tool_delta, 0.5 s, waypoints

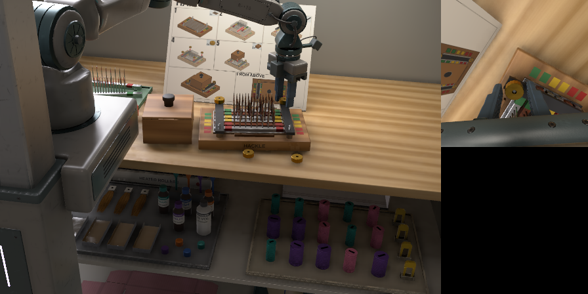R 185 650 1411, 0 100 0, 54 0 -84, 36. Base. Camera 716, 1 49 87, 100 -2 0

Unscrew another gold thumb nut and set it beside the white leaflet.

R500500500500500504464 B500500500
